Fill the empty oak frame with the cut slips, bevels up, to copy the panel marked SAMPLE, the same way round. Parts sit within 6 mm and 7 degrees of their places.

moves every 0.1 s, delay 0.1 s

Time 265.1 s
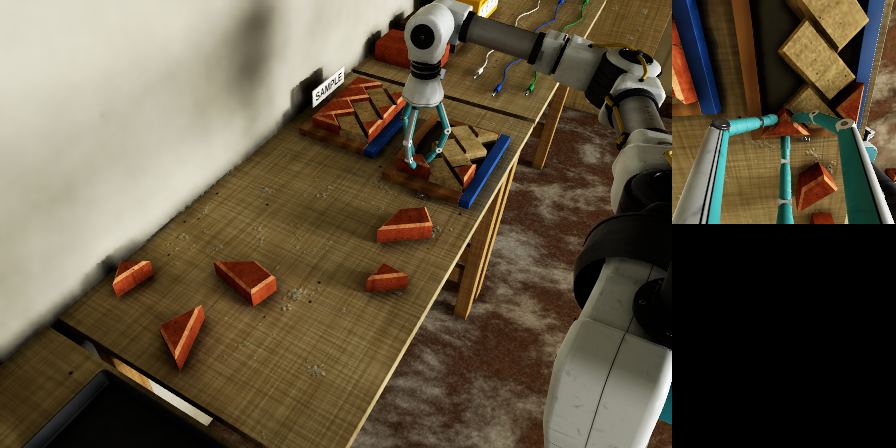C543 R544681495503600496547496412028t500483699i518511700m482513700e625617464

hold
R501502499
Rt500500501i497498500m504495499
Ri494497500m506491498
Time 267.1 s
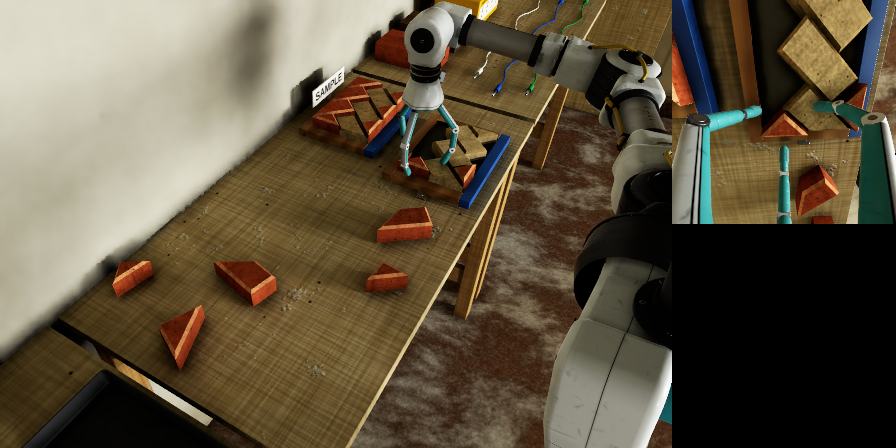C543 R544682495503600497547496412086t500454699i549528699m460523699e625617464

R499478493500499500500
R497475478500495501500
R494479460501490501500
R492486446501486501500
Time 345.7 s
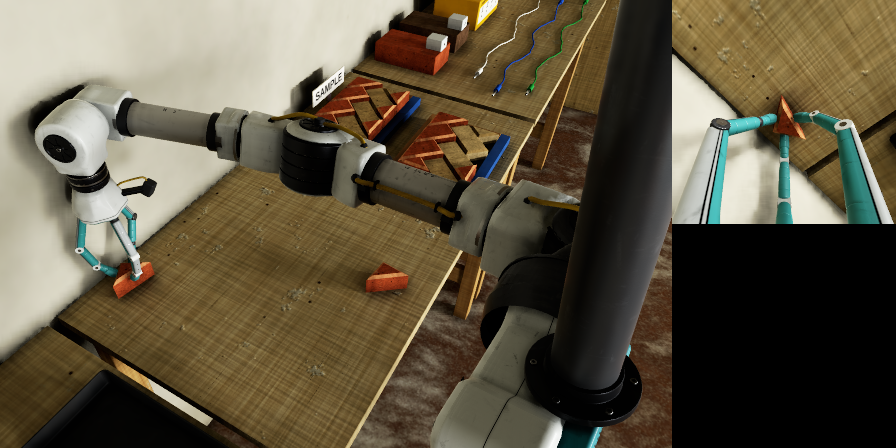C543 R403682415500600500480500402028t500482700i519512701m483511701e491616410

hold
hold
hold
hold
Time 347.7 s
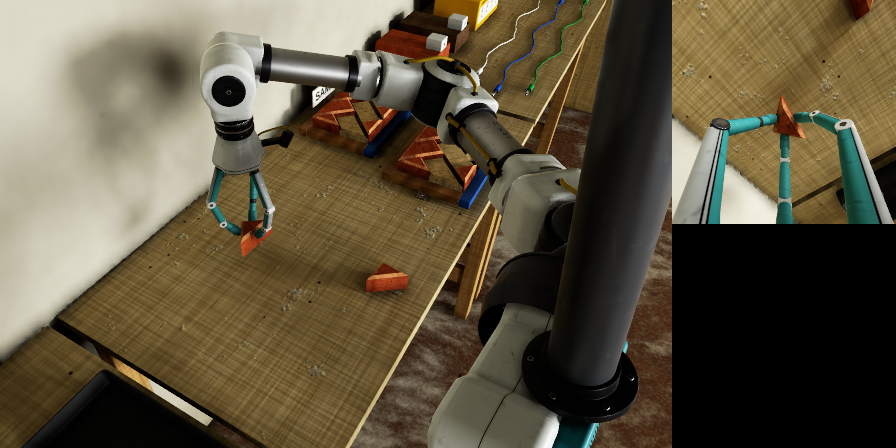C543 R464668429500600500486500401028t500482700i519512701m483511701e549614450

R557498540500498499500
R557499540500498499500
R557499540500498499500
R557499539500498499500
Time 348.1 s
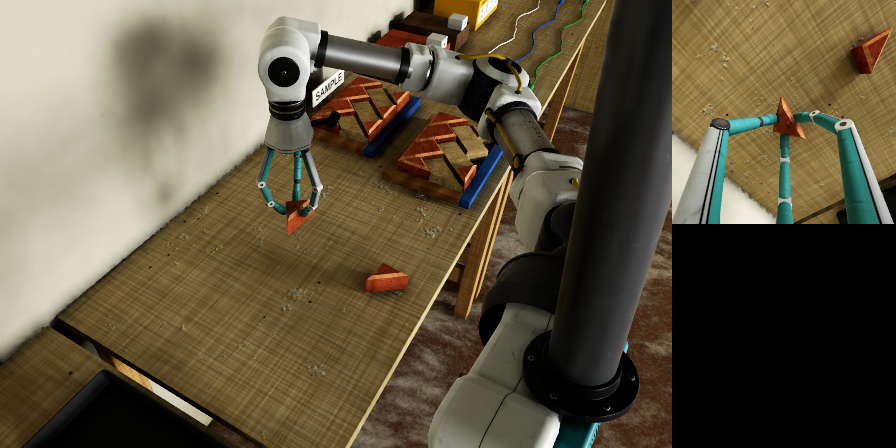C543 R484668443500600500488500401028t500482700i519512701m483511701e570614452

R557498540500498499500
R557498539500498500500
R557498539500498500500
R557498539501498500500
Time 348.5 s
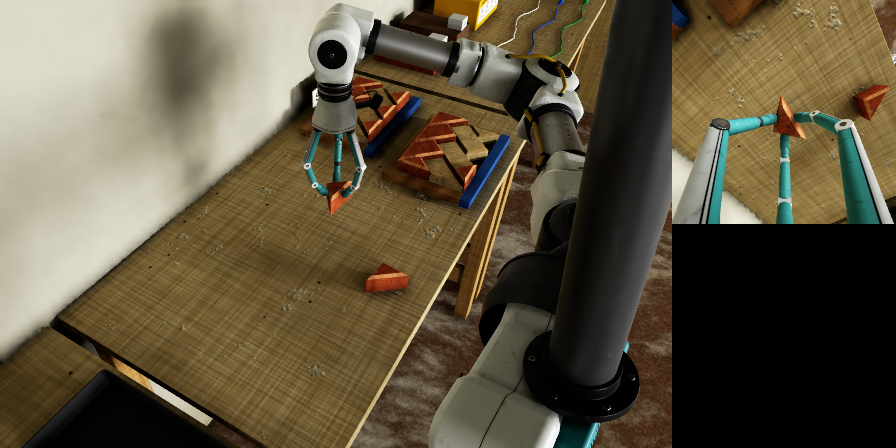C543 R503668458500600499490499400028t500482700i519512701m483511701e590615451

R557498540501498499500
R556498540
R556499540500498499500
R557499539
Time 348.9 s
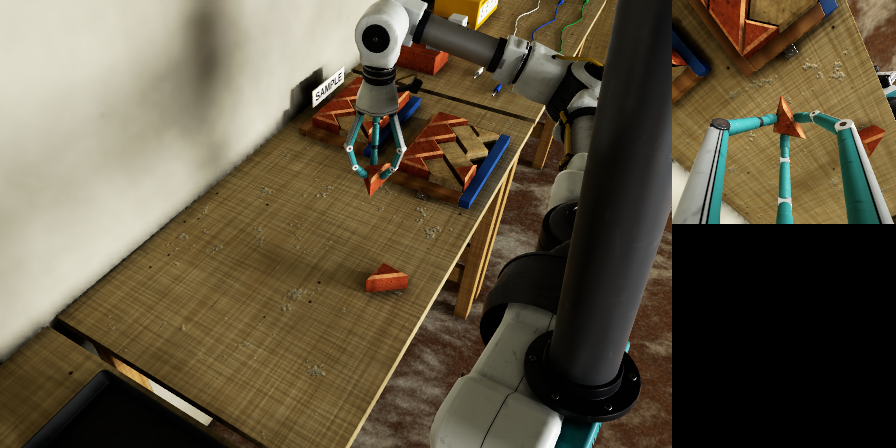C543 R522668472501600500492500400028t500482700i519512701m483511701e606614446

R557498539501498500500
R557497540501498500500
R557498540
R557498540500498499500
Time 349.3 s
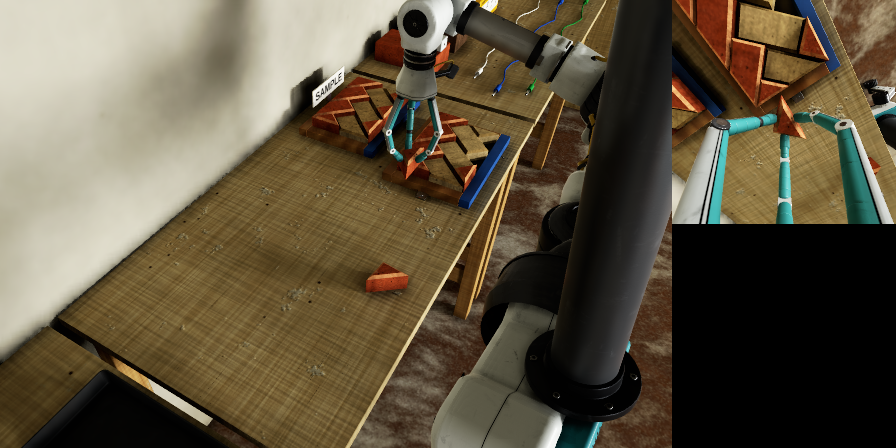C543 R542668486500600500495500400028t500482700i519512701m483511701e617613441

R557498539501498499500
R556498539
R557498539501498500500
R557498539
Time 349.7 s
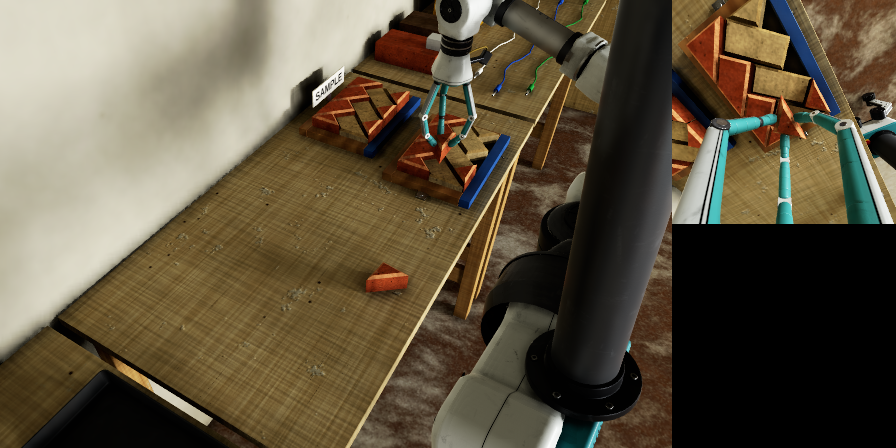C543 R561668500501600500497500400028t500482700i519512701m483511701e623612438

R557498539501498500500
R555498538501498499500
R553500537501498499500
R546505531
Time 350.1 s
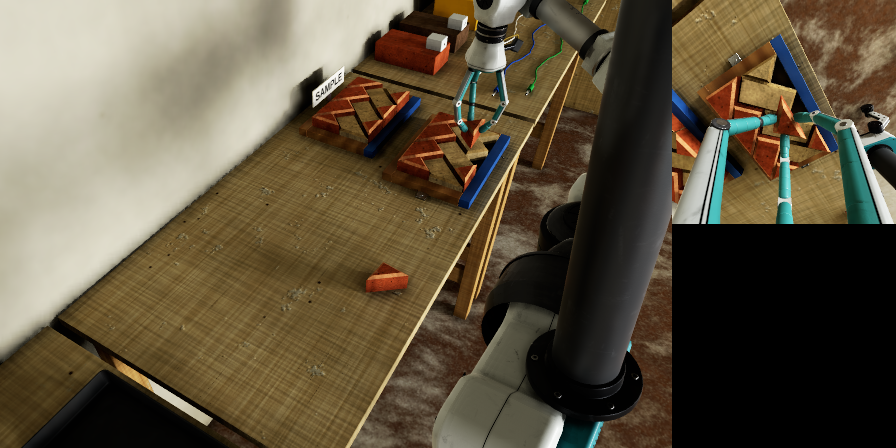C543 R580668514500600500499500400028t500482700i519512701m483511701e624612437

R537511525
R523515514501499500500
R511515506
R503510501
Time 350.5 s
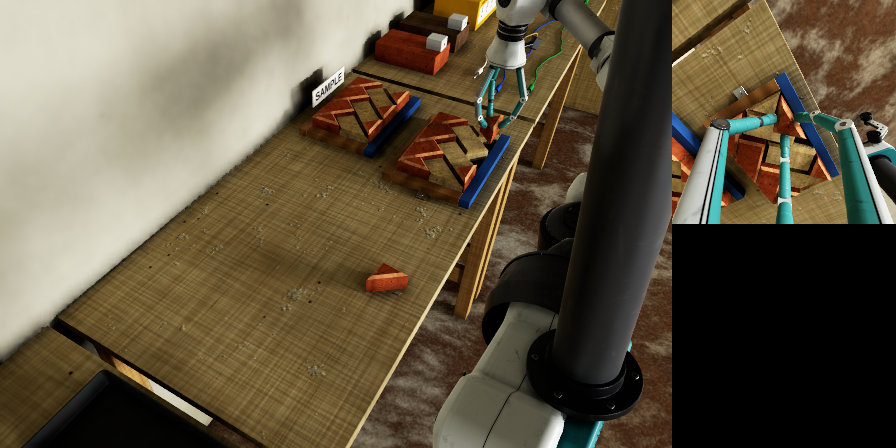C543 R590673521500600500500500400028t500482700i519512701m483511701e623612438

hold
R500500498
hold
hold
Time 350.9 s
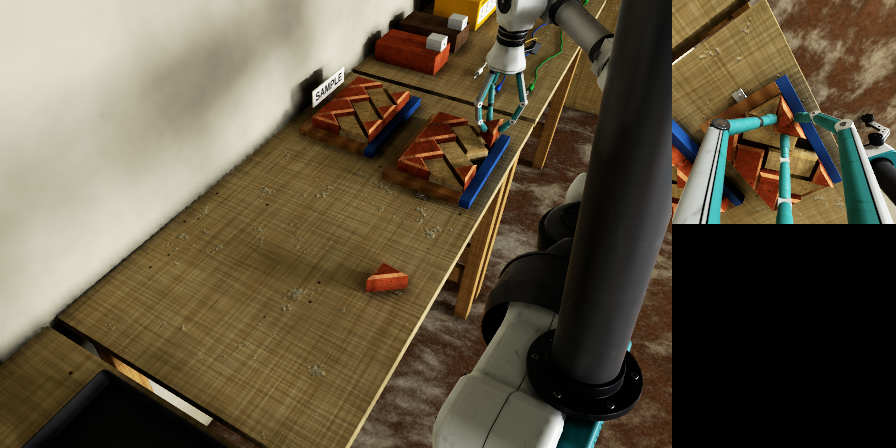C543 R590674521500600500501500400028t500482700i519512701m483511701e623612437

hold
hold
R500498499499501499500
R500498500496502498500
R499499500495502498500
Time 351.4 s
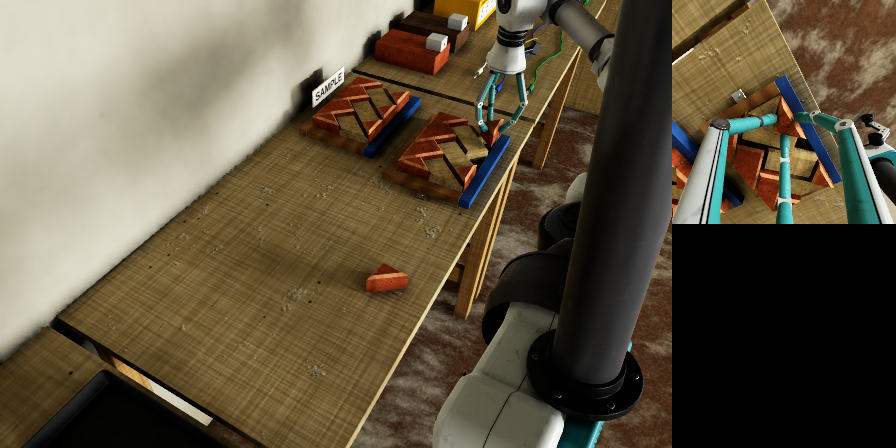C543 R590674521501600499500499400028t500482700i519512701m483511701e622613438

R499501500
R500503498
R500504498
R500504498
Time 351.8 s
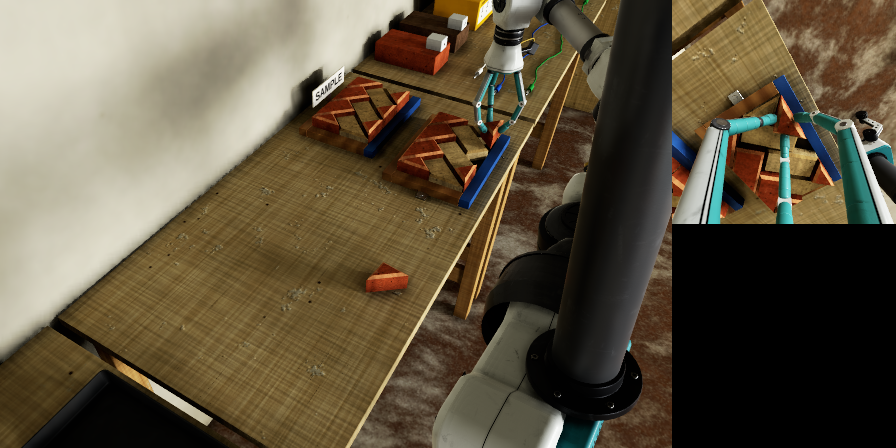C543 R590676521502600495499495400028t500482700i519512701m483511701e619613440

R499505498
R499504498
R498502499
R498501500
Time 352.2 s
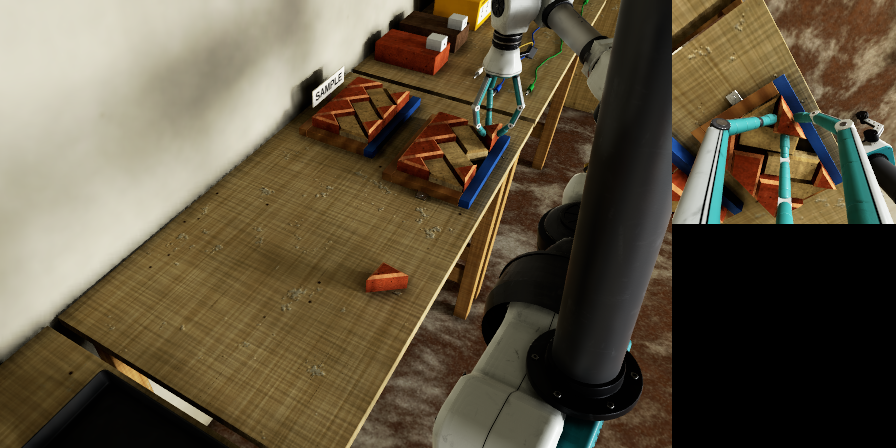C543 R590678521502600495498495400028t500482700i519512701m483511701e619614440

R498500500
R499501499
R499501498
R500503498
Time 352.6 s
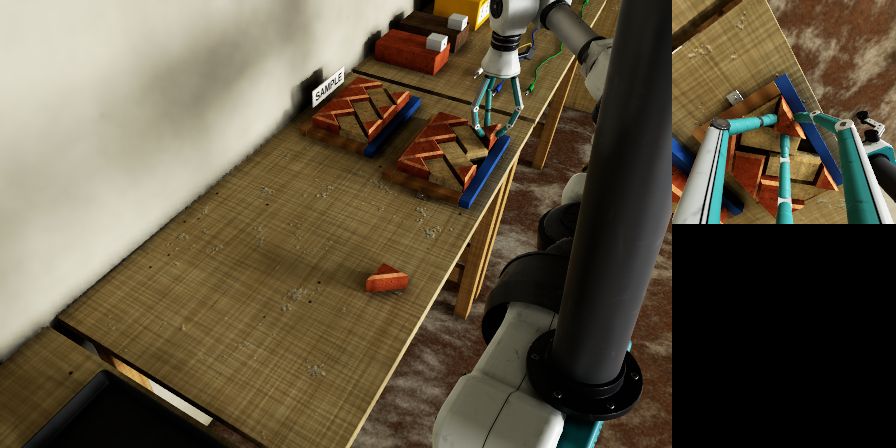C543 R589679522503600495499495400028t500482700i519512701m483511701e619614440

R500503498
R500504498
R500504498
R501504497
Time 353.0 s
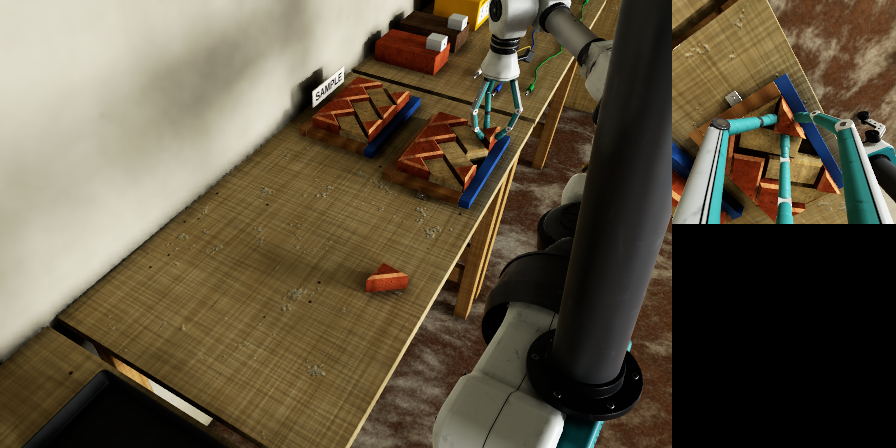C543 R589681522503600495499495400028t500482700i519512701m483511701e619614440

R501504497
R501503498
R500501498
Rt500501500i493495497m502496498
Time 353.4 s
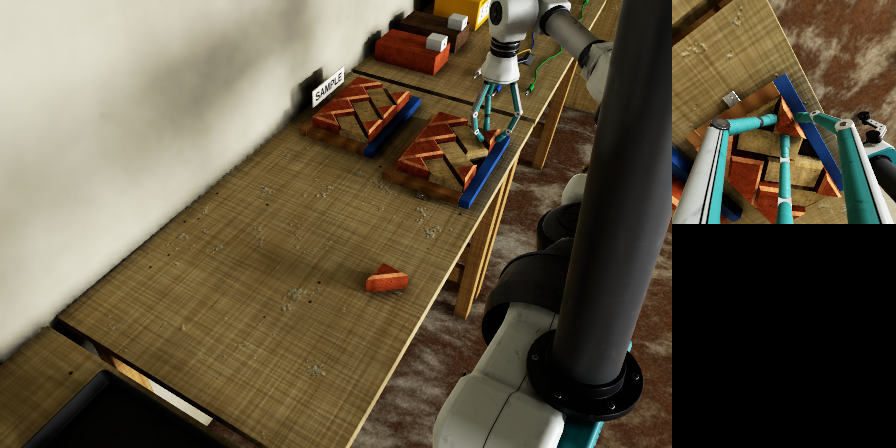C543 R590682522502600496499496400028t500482700i519512701m483511700e619614440

Ri492493496m503494497
Ri491492496m504492496
Rt500502500i488490495m507490496
Rt500501500i494495498m504496499
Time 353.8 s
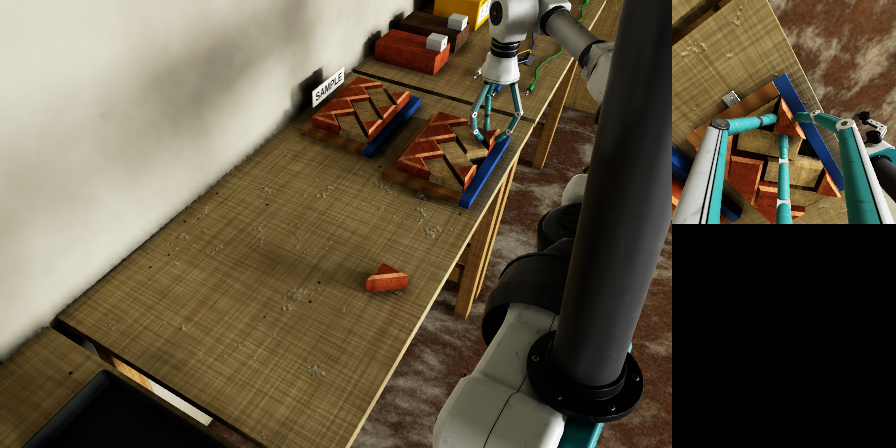C543 R590682521502600496499496400028t500481700i519511701m482508699e620614440

R500500499t500501500i500501500m501503501
Rt500499500i501501500m500504501
Rt500498500i502501500m499503500
Rt500497500i502500500m498503500
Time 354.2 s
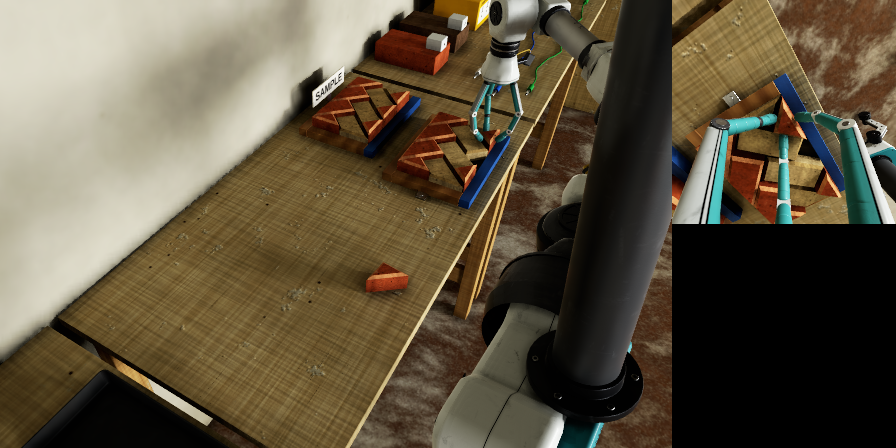C543 R590682522502600496499496400031t500481699i521513701m481510699e619614440

Rt500495500i502501500m497503500
Rt500488500i505503499m492506500
Rt500486501i504502499m491507501
R500499499t500485501i502501499m491506501
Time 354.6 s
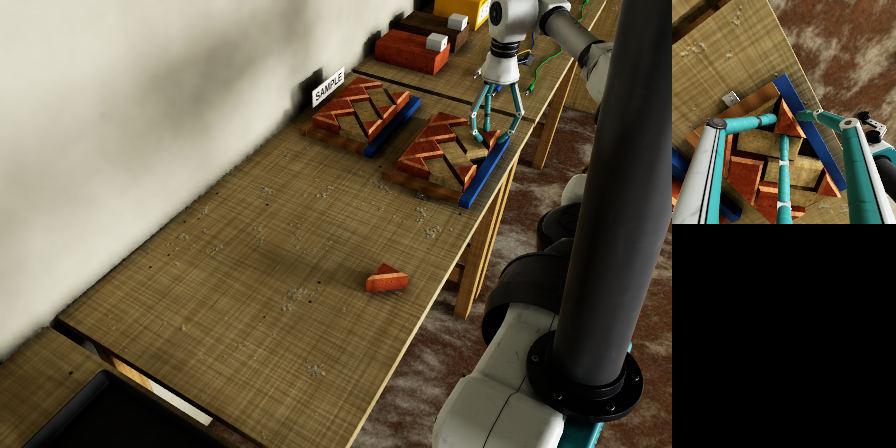C543 R590682521502600495499495400041t500478698i526515700m475515699e619614440

Rt500485502
Rt500484503i499499500m501499500
Rt500484503m503497500
Rt500483503
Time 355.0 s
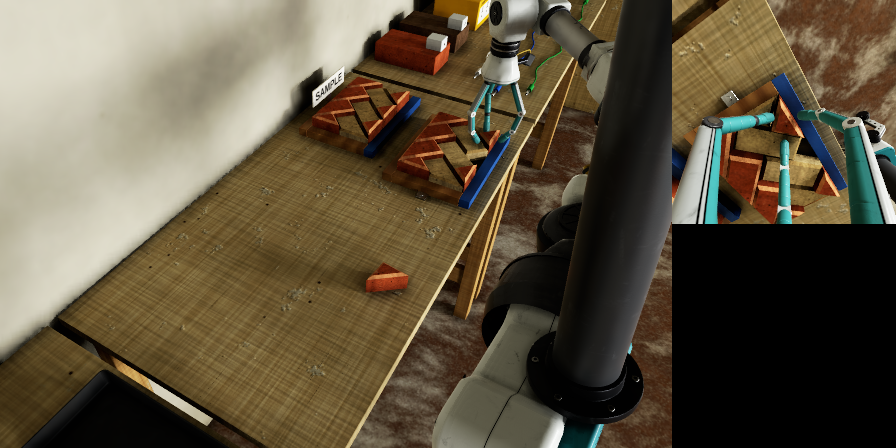C543 R590681521502600495499495400044t500476698i525515700m473516700e619614440

Rt500482503m502498500
Rt500482503
Rt500481504
Rt500480504
Rt500479504
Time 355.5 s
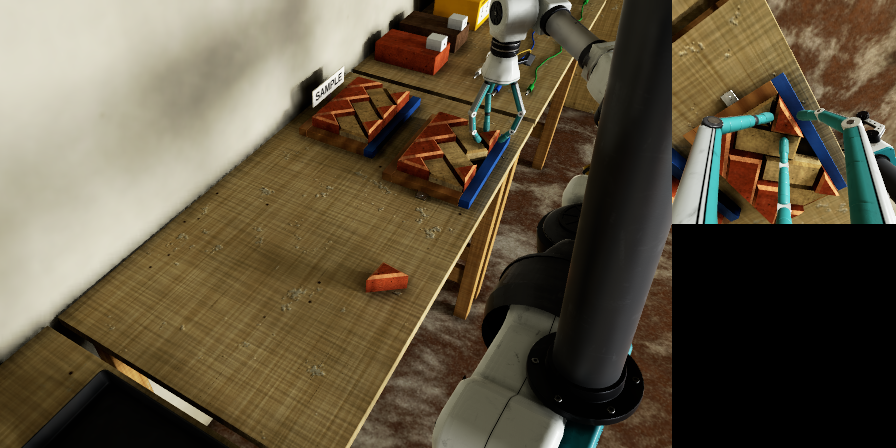C543 R590681521502600495499495400043t500475699i525515700m475514700e619614440

Rt500479503
Rt500478503
hold
Rt500477503
R499498502
R498487501t500476503
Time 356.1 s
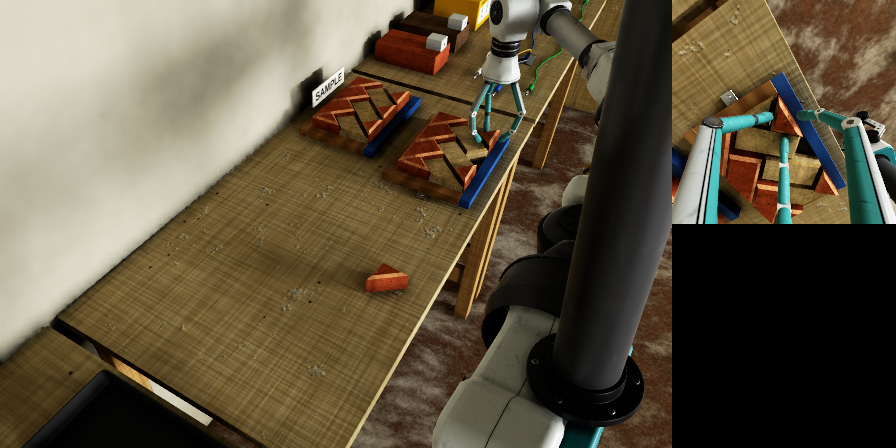C543 R590681520502600495499495400044t500474699i525515700m475514700e619614440

R493479493501497501500t500476503
R483479475500491501500t500498500
R474482455501486501500t500516498
R467489443501483501500t500518498
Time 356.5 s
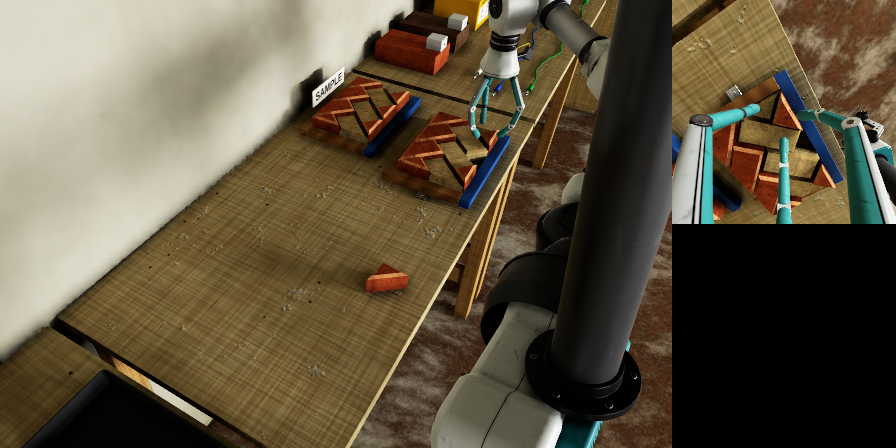C543 R587676517502600496504496400057t500455702i525515700m475514700e624612437

R463494439500482501500t500512499
R462498439499481501500
R462499440499481502500t500502500
R463499440499481502500e511498491
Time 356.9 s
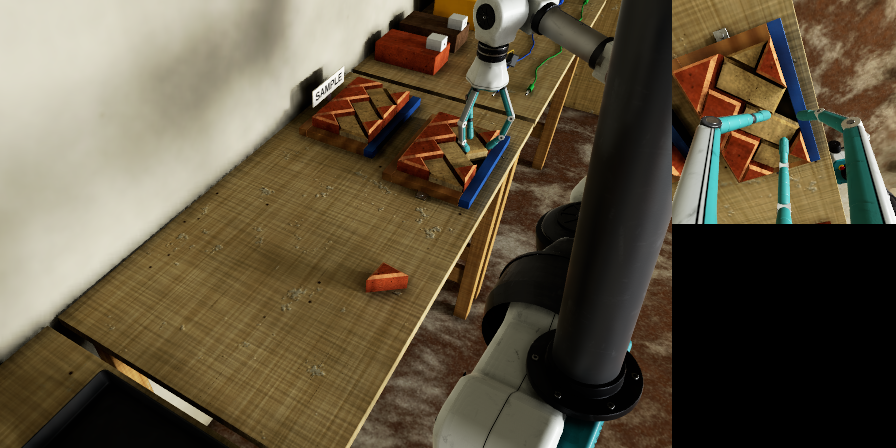C543 R574674498502600498525497403046t500470700i525515700m475514700e632609431

R463499440499481502500e509502493
R463498440499481502500e503502497
R463499441500481501500
R464499441500481501500
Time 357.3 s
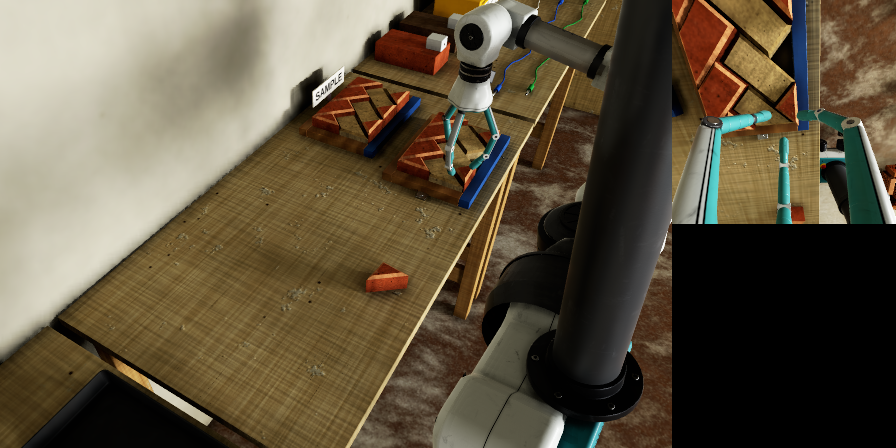C543 R562674478501600498546498411046t500471700i525515700m475514700e635609429

R463499441500481501500
R463498441499481501500
R463499441499481501500
R462499441499481501500
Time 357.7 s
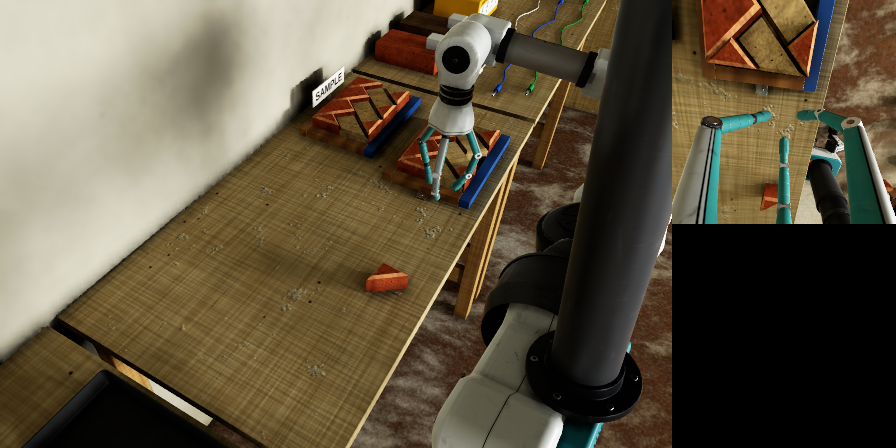C543 R549674458501600499565499424046t500471700i525515700m475514700e632610431

R463499441500481501500
R463498441500481501500
R464498442500481501500
R464499443500482501500
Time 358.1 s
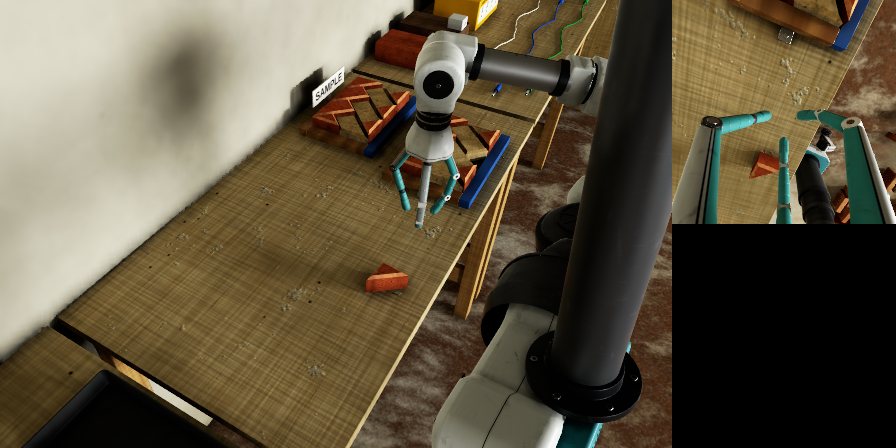C543 R536674438500600500580500441046t500471700i525515700m475514700e623613438

R467499447500483501500e460508522
R471500453500485501500e461507518
R477500462500488500500
R485503473500492500500
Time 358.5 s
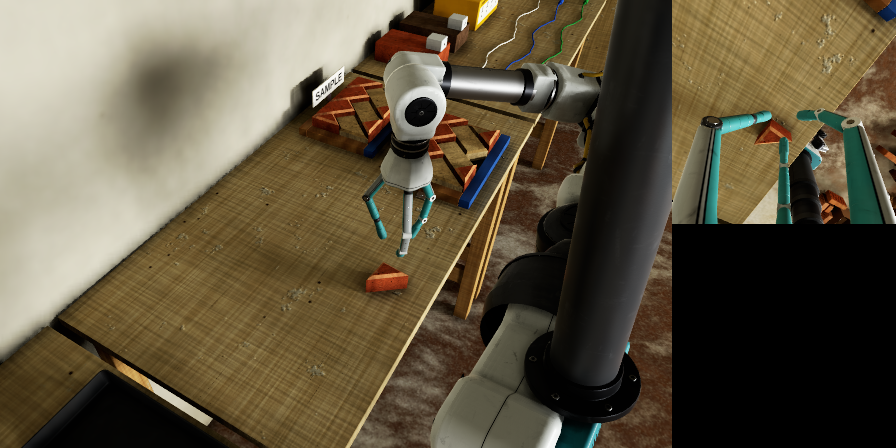C543 R525674421499600501591501457046t500471700i525515700m475514700e608616445

R491505483499495500500
hold
hold
R500499498
